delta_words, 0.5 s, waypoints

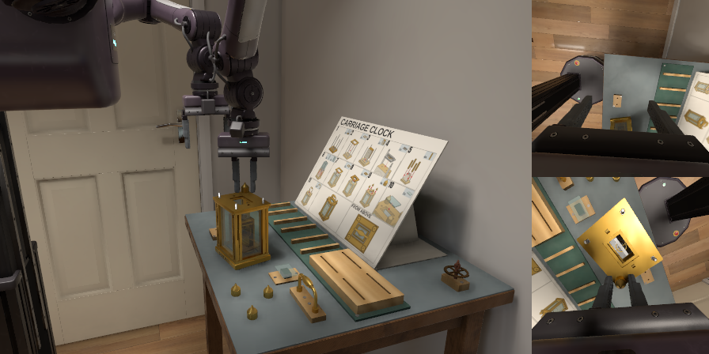R -48 261 814, 0 100 0, -100 0 1, 24. L -153 189 970, 0 100 0, 95 0 33, 91. Base. Camera 411, 0 28 96, 100 0 0

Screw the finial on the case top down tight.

R up 1 away 1 ccw 67 L right 0 B500500500
